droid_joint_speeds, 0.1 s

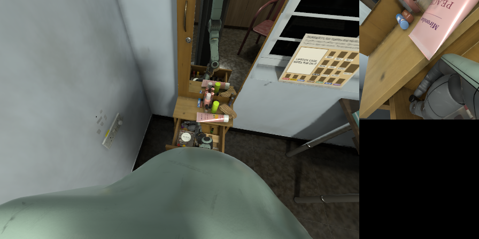R joints 10 7 57 73 -42 4, 613 108 66, 22 93 -31, 84 -34 -43, 2, tips 19 41 149, 21 70 150, 8 54 76, -14 52 67. Torso joints 591. Base. Camera 96 17 1005, 50 13 -86, 25 -97 0

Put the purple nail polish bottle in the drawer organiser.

[-0.28, -0.51, 0.92, -0.93, 0.61, 1.57, 1.00, 0.000, 0.000, 0.000, 0.000, 0.000, 0.000, 0.000, 0.000, 0.000, 0.000, 0.000, 0.000, 0.000, 0.000, 0.000, 0.00]
